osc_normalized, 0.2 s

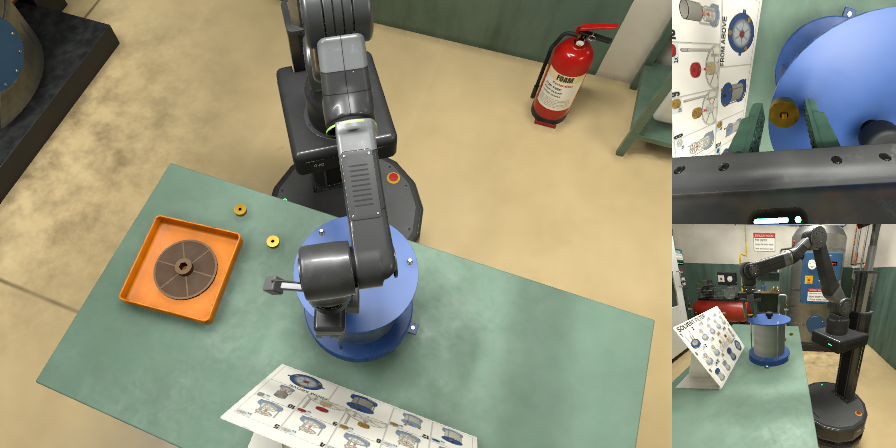R 625 -111 243, 0 0 -100, -97 23 0, 41. Base. Camera 917 -111 1170, -45 4 -89, 20 98 -6

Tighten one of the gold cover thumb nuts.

[-0.004, -0.002, -0.005, 0.001, 0.002, 0.653, 0.71, 0.000, 0.000, 0.000]
